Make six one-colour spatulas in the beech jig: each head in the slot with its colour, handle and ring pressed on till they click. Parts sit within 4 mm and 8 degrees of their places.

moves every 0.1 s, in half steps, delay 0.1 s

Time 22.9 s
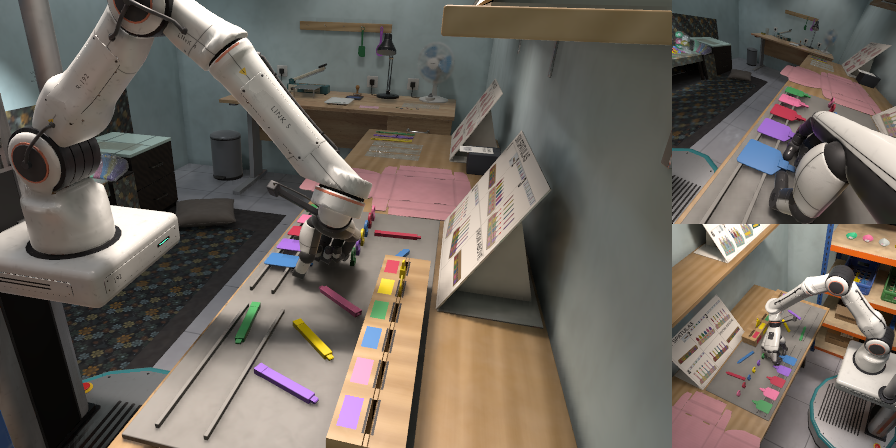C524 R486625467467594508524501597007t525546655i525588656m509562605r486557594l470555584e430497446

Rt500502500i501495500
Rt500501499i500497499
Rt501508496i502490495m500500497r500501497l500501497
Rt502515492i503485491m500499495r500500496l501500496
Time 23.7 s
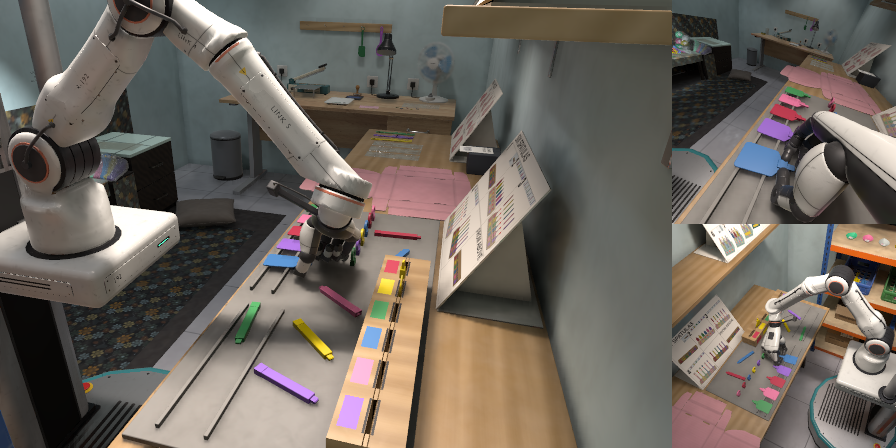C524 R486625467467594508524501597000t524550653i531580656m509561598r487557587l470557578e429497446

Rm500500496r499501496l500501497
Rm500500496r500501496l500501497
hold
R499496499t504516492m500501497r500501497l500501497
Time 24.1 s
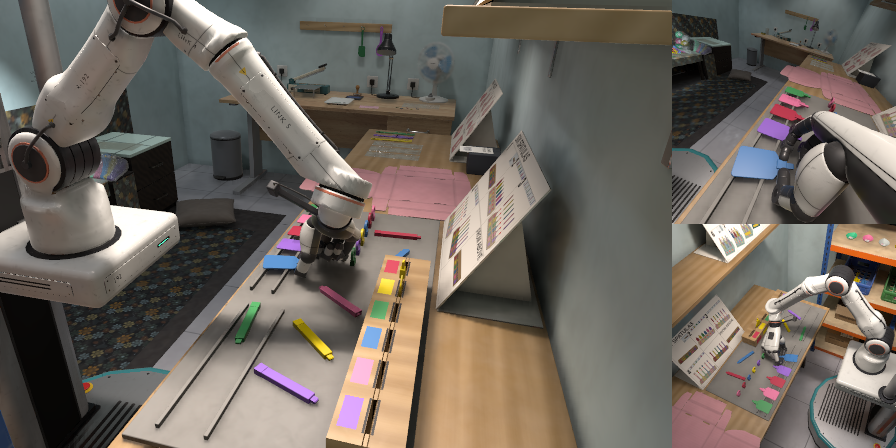C524 R486625467467594508524501597000t523550653i532580656m509561593r486557583l470558575e429497446

R499490499
R497482500501498501500t505516492i497483490m500502498r499502498
R497472497503498500500
R500462494503500497500t505516493m500502498r499502499
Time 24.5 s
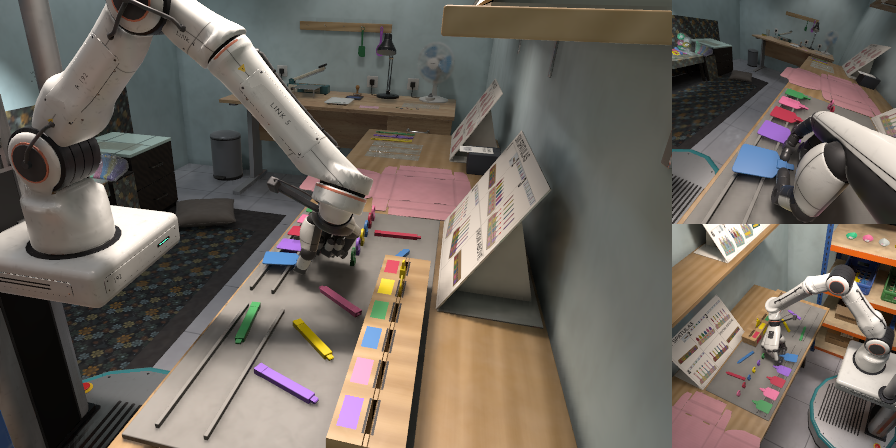C524 R486622467466594508523500597000t525550653i527581656m509563590r486559581l469559573e429496446

R503454486503502492500i503484491r500502499
R509444472508504485500t503515493i503485492
R514440457511504476500t502513495i503487494r500502499l500500499
R519440444511506468500t501510496i502490495
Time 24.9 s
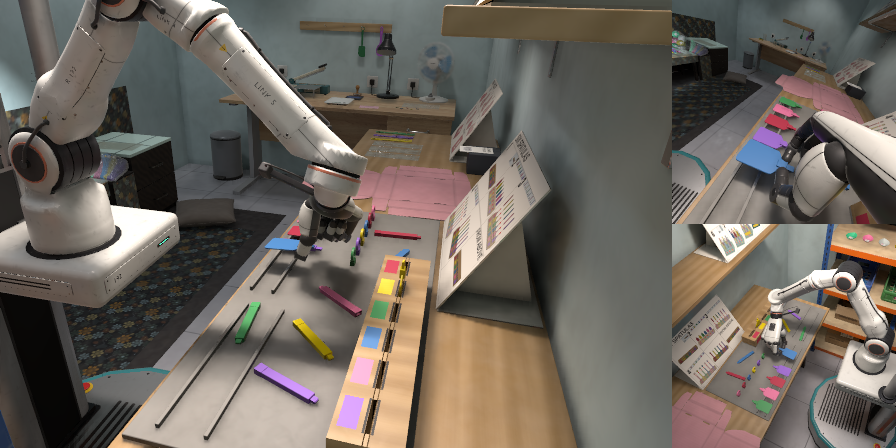C524 R489610461478597513525492597001t527550653i526581656m509564589r486561580l469559572e420490445

R522442433510508461500t501512495i502487493
R527444423509508454500t501514494i502485492
R527450420506508451500t502516493i503484491
R530456418502508449500
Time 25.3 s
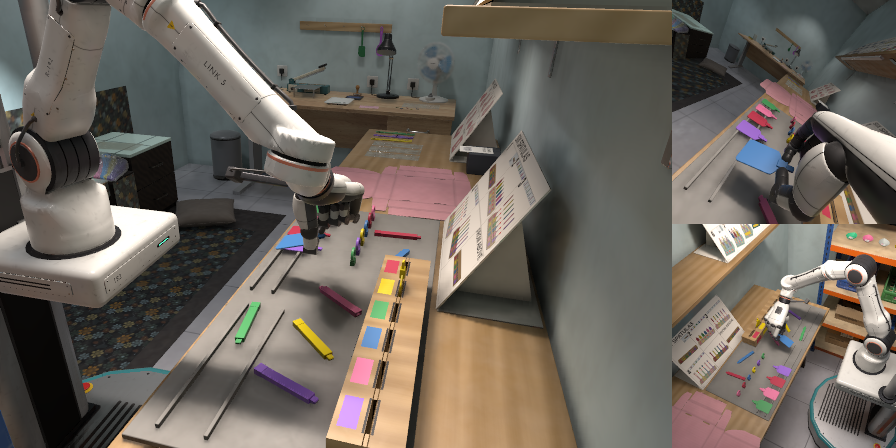C524 R496599448509598520525479594002t526550653i526581656m509564589r486562579l469559572e412486441

R531460419499508449500
R533464415493508449500
R534470416489508450500
R535472418486508450500
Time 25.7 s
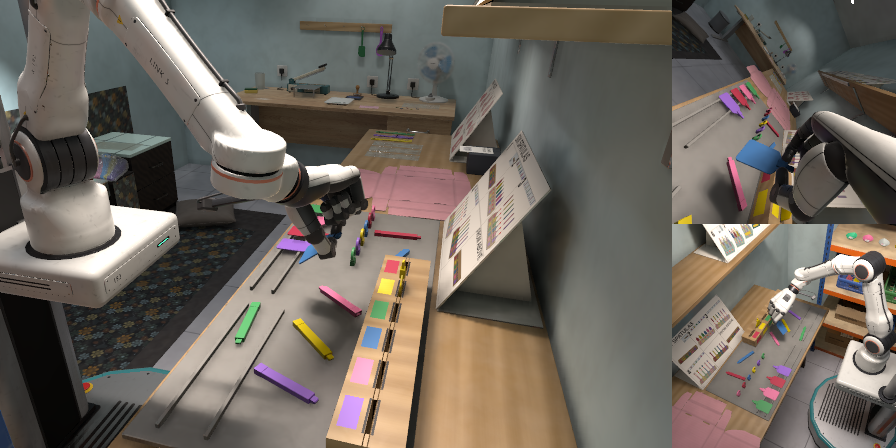C524 R505590429547587516521471593001t526550653i526581656m509564589r486562579l469559572e404483437

R535478418483508453500
R537482416480510453500
R538488418479512454500
R541492418475512455500
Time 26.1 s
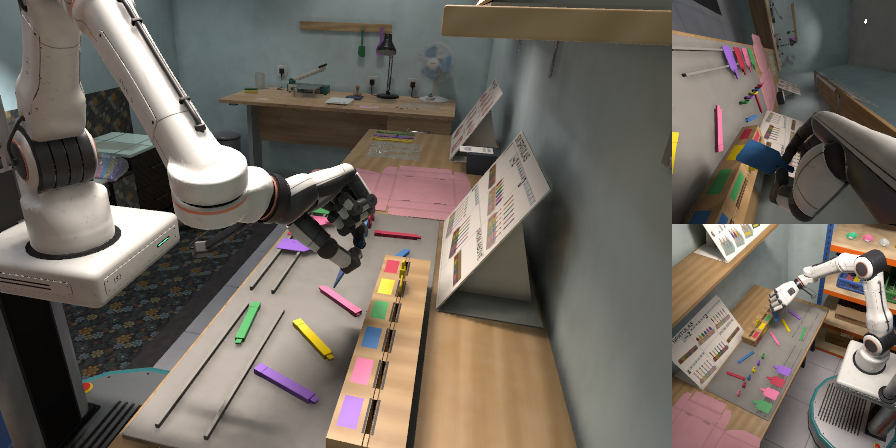C524 R515584410576565503517476596001t526550653i526581656m509564589r486562579l469559572e403484432

R537500425474512461500t501515494
R532508437477510469500
R524512453481508477500
R518512467485506484500
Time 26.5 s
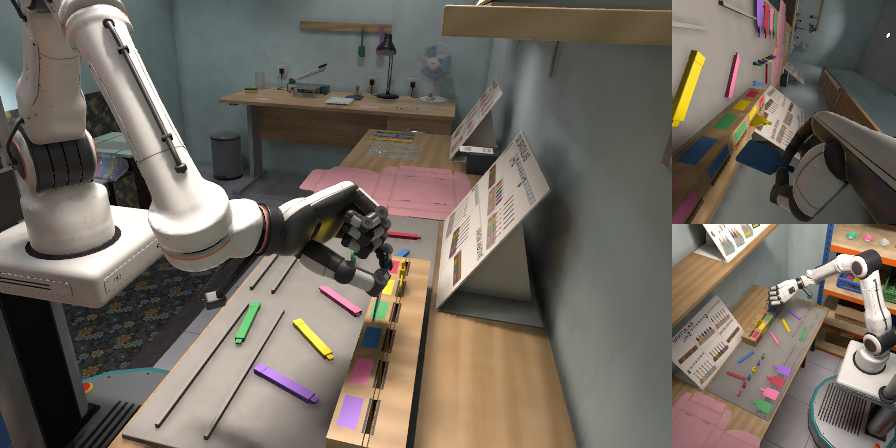C524 R525583393591540487519489597002t526550654i526581656m509564589r486562579l469559572e407490424

R511510479490506490500
R503508492
R499506499499502499500t501511496i502488494
R499502501t501506498i502492496m500500499r499500499l500501499
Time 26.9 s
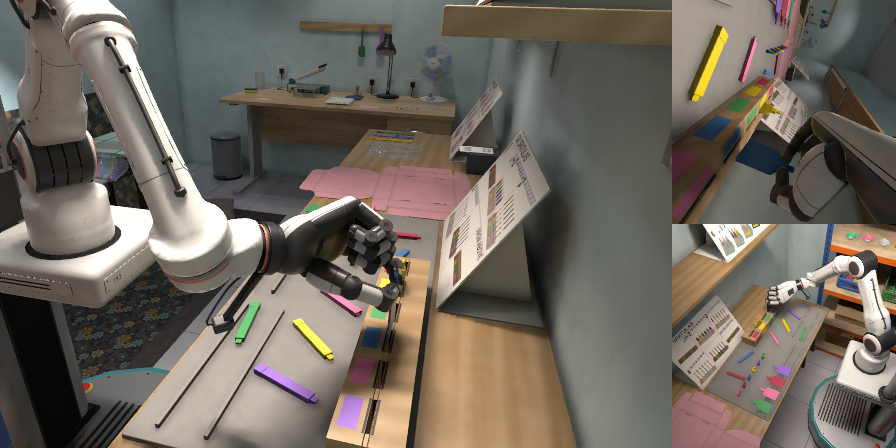C524 R526585389592535483521492597002t526550654i526581656m509564589r486562579l469559572e408491422

Rt500505498i501493496l500501500
hold
Rm500500501
hold
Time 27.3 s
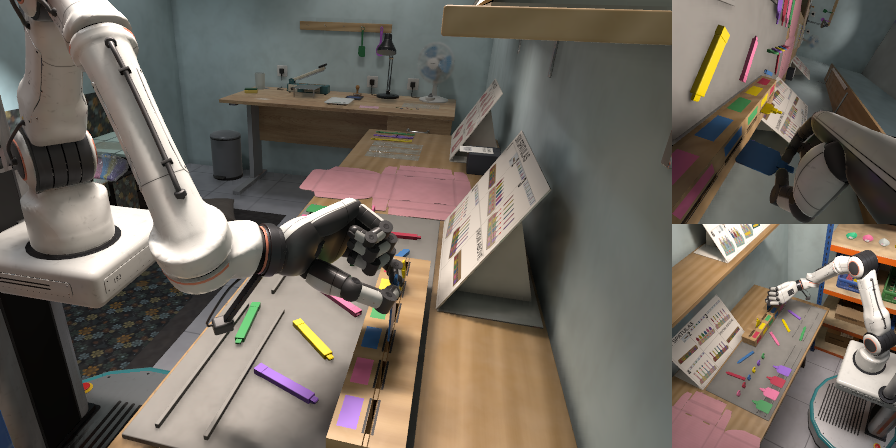C524 R527586389592535482522492597003t525549654i526581656m509564588r485562579l468560572e408491422

Rt501507497l501499501
hold
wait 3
R497496503
hold
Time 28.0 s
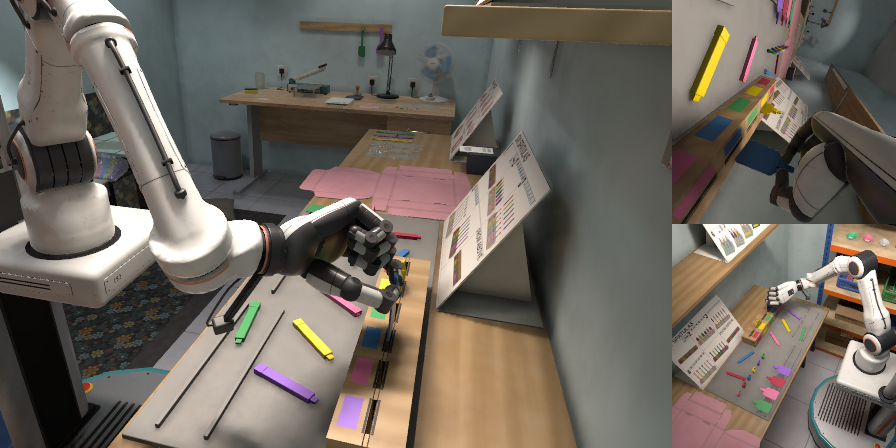C524 R527586389592535482522492597003t526549654i526581656m509564589r485562579l468559572e408491422

hold
hold
R497504503494498500500
R496508501490496501500
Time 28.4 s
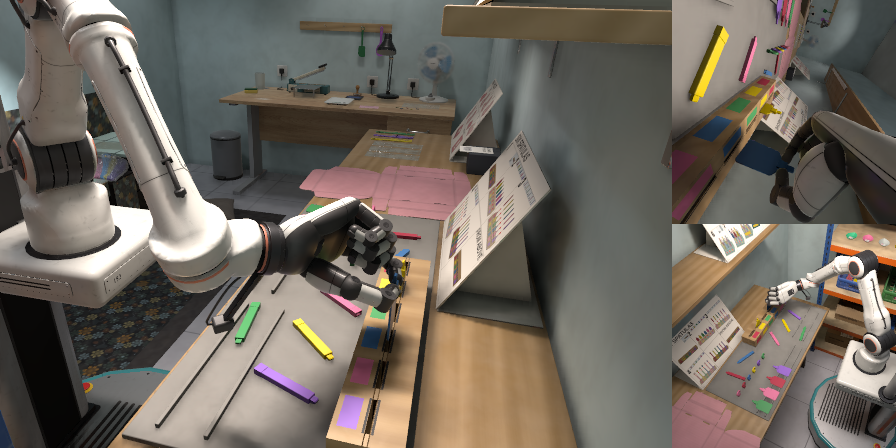C524 R526585389592535482521493597003t526549654i526581656m509564589r485562579l468559572e408491422

R496510501489496502500
R497510503490498501500
R497510503
R497510503499500501500
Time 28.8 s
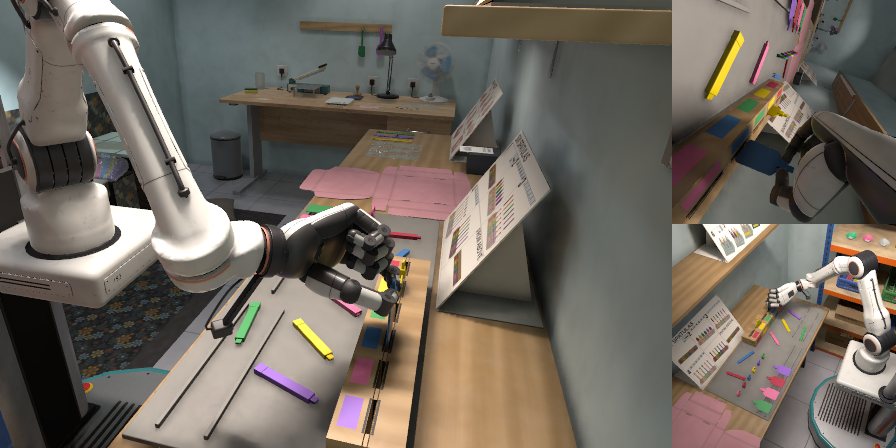C524 R526588390592534482519500598003t526549654i526581656m509564589r485562579l468559572e409491422

R499506501
R499504501
hold
hold
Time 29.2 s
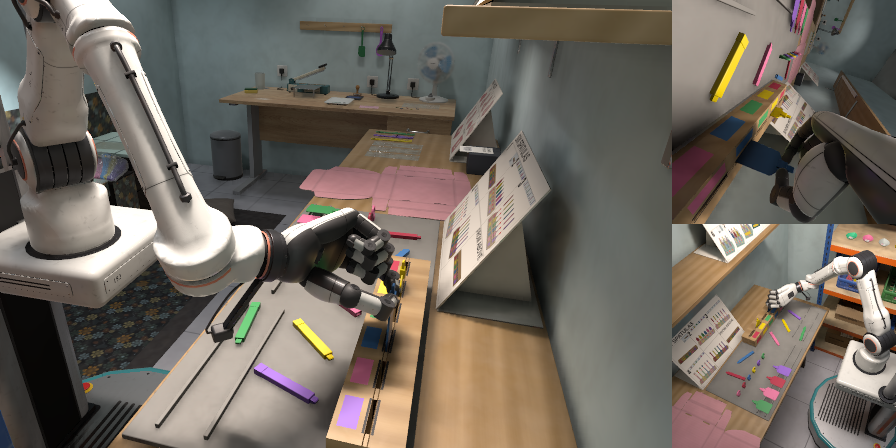C524 R526590390592535482519501598003t526549654i526581656m509564589r485562579l468559572e409492422

hold
R499506501
R499516501
R499528501
R496536501
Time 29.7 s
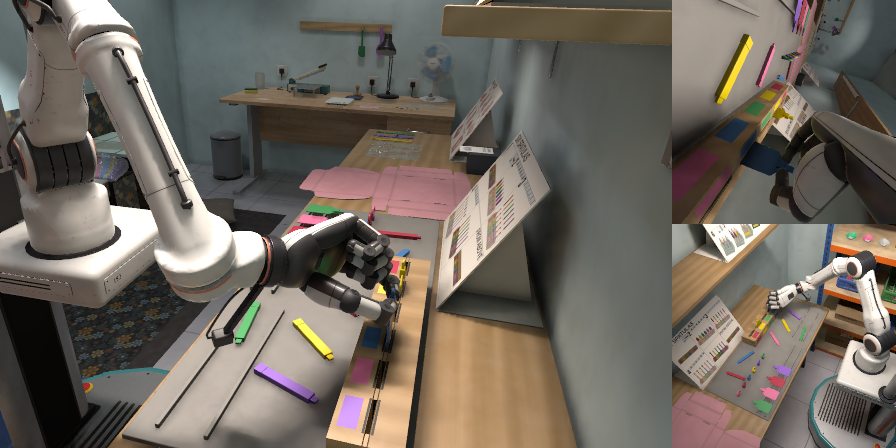C524 R526593390592535482519501598003t526549654i526581656m509564589r485562579l468559572e410493421

R497534500
R499524501
R499514501
R497506503
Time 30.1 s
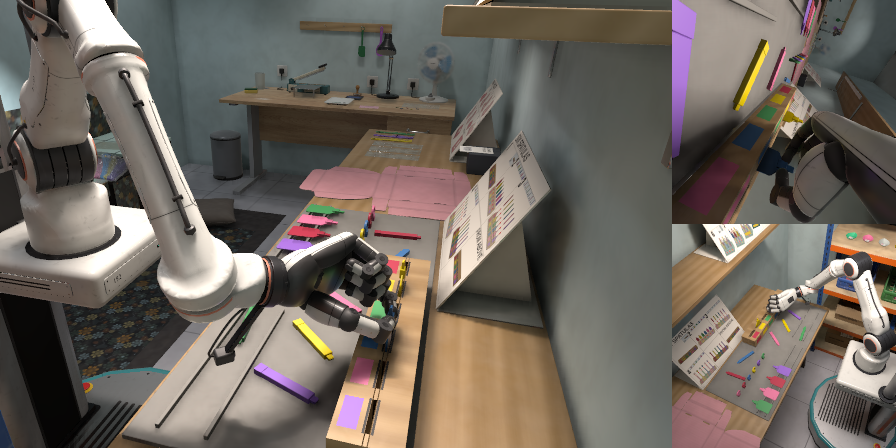C524 R526600390592534482519500598003t526549654i526581656m509564589r485562579l468559572e413496418

hold
hold
hold
Rt500504499i501496498
Rt501500500i500499500l500500501
